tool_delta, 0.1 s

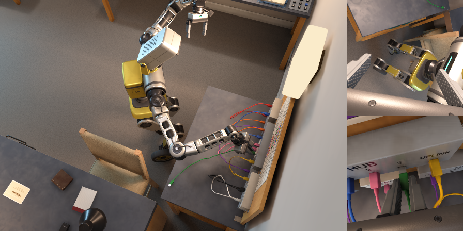R 304 1599 523, 57 79 -24, -39 0 -92, 14. L 24 1358 1158, -12 82 -56, -77 -43 -47, 110. Base. Camera 1823, -7 90 43, 100 8 0

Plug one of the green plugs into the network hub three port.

R508500506500500500486 L500500500
